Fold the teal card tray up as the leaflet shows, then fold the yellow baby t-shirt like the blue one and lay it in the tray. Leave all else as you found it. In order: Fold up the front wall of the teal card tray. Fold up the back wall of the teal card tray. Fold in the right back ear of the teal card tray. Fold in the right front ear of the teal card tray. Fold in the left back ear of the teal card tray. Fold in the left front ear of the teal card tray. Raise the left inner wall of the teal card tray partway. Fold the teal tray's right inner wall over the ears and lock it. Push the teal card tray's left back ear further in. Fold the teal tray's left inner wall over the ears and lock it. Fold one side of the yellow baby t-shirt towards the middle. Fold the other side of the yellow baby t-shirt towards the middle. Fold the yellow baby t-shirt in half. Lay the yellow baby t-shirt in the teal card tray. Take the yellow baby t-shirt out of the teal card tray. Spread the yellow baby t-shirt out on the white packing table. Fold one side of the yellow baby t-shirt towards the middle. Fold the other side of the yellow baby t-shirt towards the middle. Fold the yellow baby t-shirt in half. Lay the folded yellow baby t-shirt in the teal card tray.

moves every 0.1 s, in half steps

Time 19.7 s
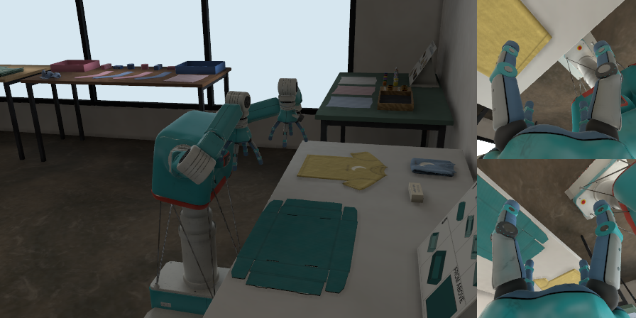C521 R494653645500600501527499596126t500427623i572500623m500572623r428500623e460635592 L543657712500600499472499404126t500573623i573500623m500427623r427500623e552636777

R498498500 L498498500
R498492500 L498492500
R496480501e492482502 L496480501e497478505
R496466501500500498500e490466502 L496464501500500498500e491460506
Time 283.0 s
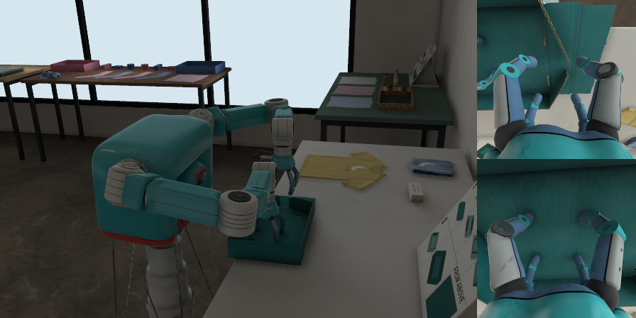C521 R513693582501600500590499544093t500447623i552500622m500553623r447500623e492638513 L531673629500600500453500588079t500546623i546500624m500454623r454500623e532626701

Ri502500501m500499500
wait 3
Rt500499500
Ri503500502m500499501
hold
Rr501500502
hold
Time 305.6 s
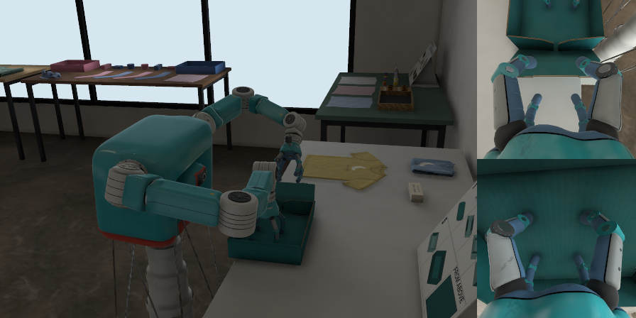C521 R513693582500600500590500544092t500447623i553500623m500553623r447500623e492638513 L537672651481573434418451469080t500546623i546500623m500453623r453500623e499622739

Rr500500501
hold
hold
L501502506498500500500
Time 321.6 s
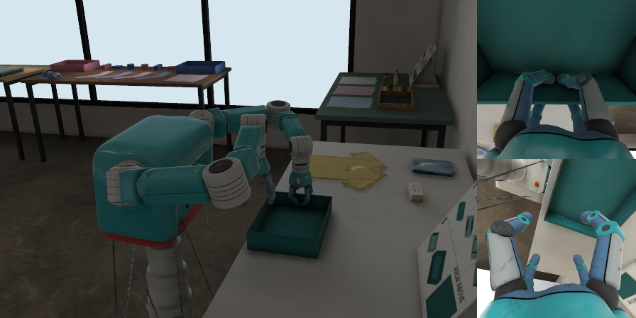C521 R505652571500600500571500430092t500447623i553500623m500553623r448500624e486612502 L547690631501600504412503453012t500511621i512500620m500486620r485500621e532628700

R494488501500536500500 L523498511m499509496
R495488503500536500500 L521498511500502500500m499509496
R495490503500536500500 L521498511m499509495
R496490501500536500500 L521498511m498509495
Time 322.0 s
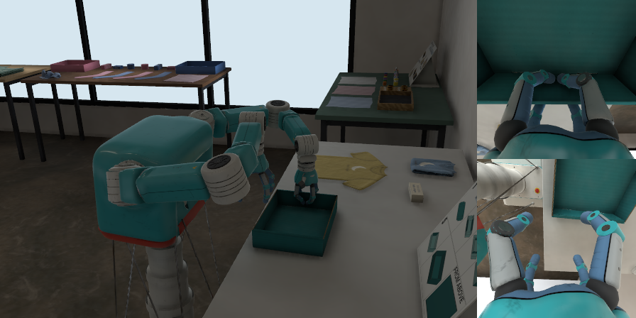C521 R504650571500600500549500413092t500447623i553500623m500553623r448500624e486609502 L552690634501600504411503454012t500511621i512500620m500486620r485500621e532628701

R496490501500536500500 L519498510m498509495
R494490501500538500500 L514498507m498509496
R494490501500538500500 Lt500491495m498509496
R496490501500536500500 Lm498509496
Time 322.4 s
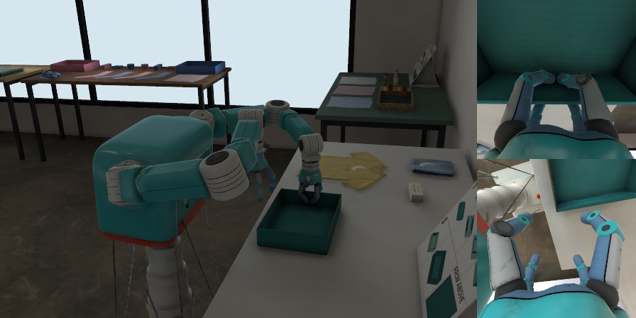C521 R504649571500600500527500404092t500447623i553500623m500553623r448500624e485607502 L555690635501600504411503454012t500511621i512500620m500486620r485500621e532628701

R496492501500536500500 Lm498509495
R496492501500536500500 Lm498509495
R494492501500536500500e494480501 Lm498509495
R496494501500536498500e494482500 Lm498509495
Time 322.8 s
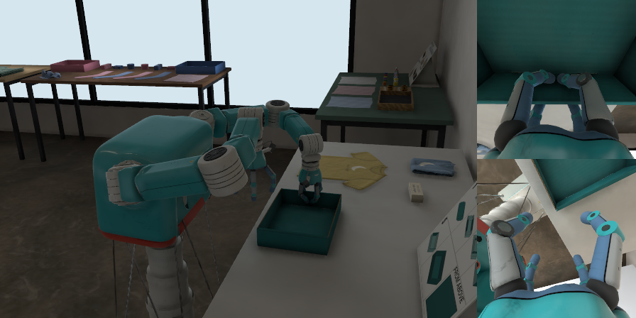C521 R503648571500600500496500400092t500447623i553500623m500553623r448500624e484604502 L555690635501600504411503454012t500511621i512500620m500486620r485500621e532628701

R496494501500528498500 Lm498509495
R496496501500520500500 Lm498509495
R498496500500510500500 Lm498509495
R498498500500504500500 Lm498509495
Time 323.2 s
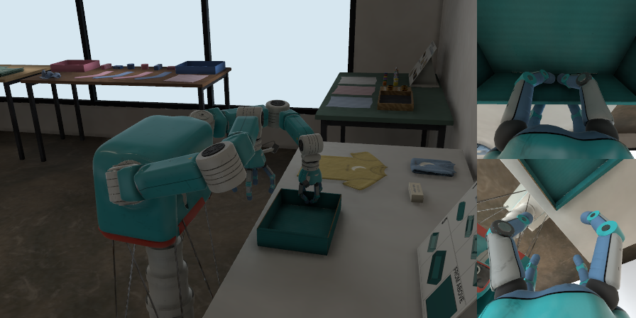C521 R503647571500600500481500402092t500447623i553500623m500553623r448500624e484602502 L555690635501600504411503454012t500511621i512500620m500486620r485500621e532628701

Lm498509495
Lm498509495
Lm498509496
Lm498509496
Lm498509496
Lm498509495
L496498501m497509495
Lm497509495
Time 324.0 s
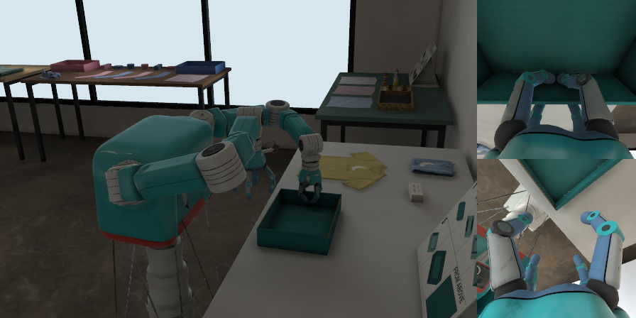C521 R503647571500600500480500402092t500447623i553500623m500553623r448500624e484602502 L555690635501600504411503454012t500511621i512500620m500486620r485500621e532628701

Lm497509495
Lm497509496
Lt500496498i496500499m499505498r505500498
Lt500499500i499500500m500501500r501500500
Lt500502500i502500500m500499500r499500500
Lt500503500i503500500m500497500r497500500
Lt500504500i504500500m500496500r496500500
Lt500511501i510500501m500490501r490500501
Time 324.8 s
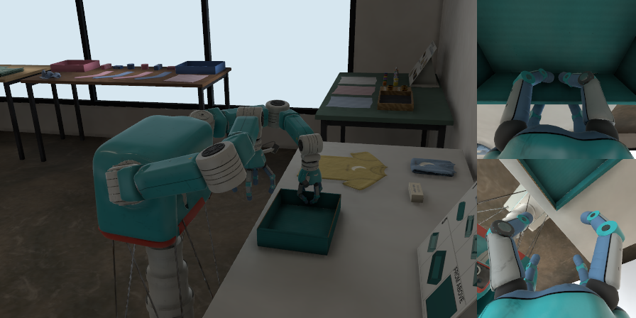C521 R503647571500600500480500402092t500447623i553500623m500553623r448500624e484602502 L555690635501600504411503454017t500514622i515500621m500483621r483500621e532628701

Lt500522500i522500501m500481501r479500501
Lt500519501i519500502m500483502r482500502
Lm500489501r489500501
hold
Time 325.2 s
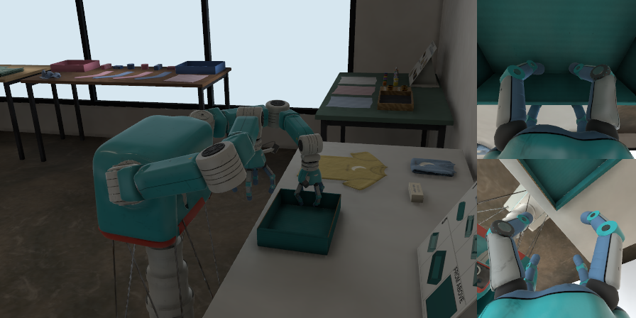C521 R503647571500600500480500402092t500447623i553500623m500553623r448500624e484602502 L555690635501600504411503454056t500535623i534500623m500466623r464500623e532628701

L500496500
hold
Lm500499500
hold
L498492500
L498480500
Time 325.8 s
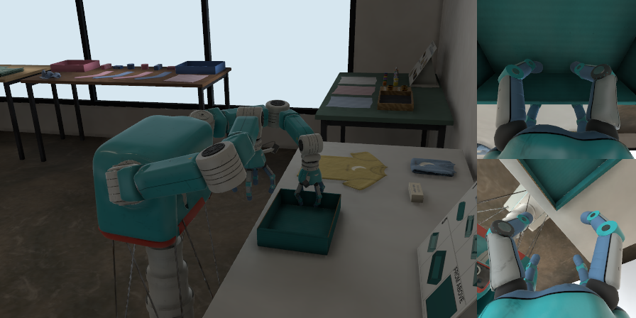C521 R503647571500600500480500402092t500447623i553500623m500553623r448500624e484602502 L555689635501600504411503454059t500536623i536500623m500464623r464500623e532628701

L498466500
L498454500500498500500
L500446498498494500500
L500444498498492500500
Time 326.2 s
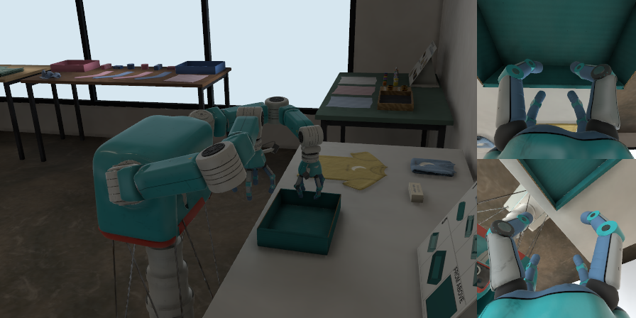C521 R503647571500600500480500402092t500447623i553500623m500553623r448500624e484602502 L555681635501600504412502452059t500536623i536500623m500464623r464500623e531624702

L500444500496490501500
L498446500496488501500
L498452500498482500500
Re500500498 L498456500500474500500e498474499
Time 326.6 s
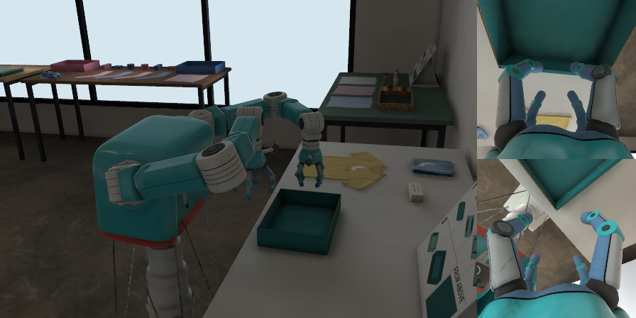C521 R503647571500600500480500402092t500447623i553500623m500553623r448500624e484602502 L555670635500600501417501444059t500536623i536500623m500464623r464500623e531619702

L500460498500468498500
L500462498500466498500
L500462498500464500500
L499462496500464500500
